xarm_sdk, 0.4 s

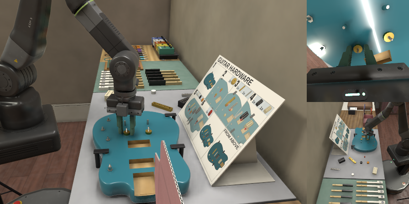R 373 -271 868, 0 0 -100, 81 -59 0, 29. Camera 149 -920 1303, 40 81 -43, 90 -44 2
arm.set_servo_cartesian([373.4, -270.9, 867.9, 179.9, 0.0, 53.8])
arm.set_gripper_position(221)

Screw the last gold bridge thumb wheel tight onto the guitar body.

arm.set_servo_cartesian([373.2, -270.9, 867.9, 180.0, -0.1, 105.7])
